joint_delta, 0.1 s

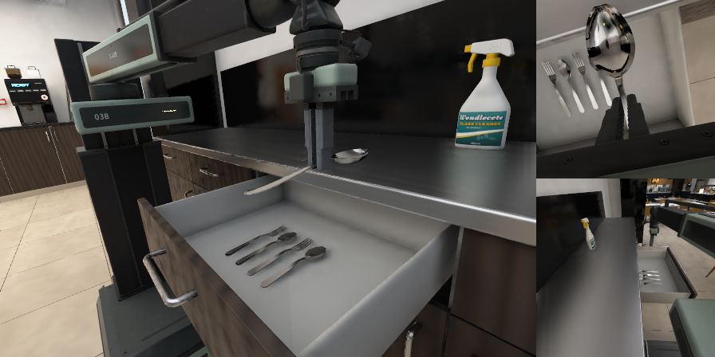R joints -13 231 0 -90 -74, 779 174 249, -1 0 -100, 100 -4 -1, 9. Torso joints 691. Camera 1064 -141 350, -78 56 -28, 60 79 -8

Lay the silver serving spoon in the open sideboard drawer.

R520511500500465491
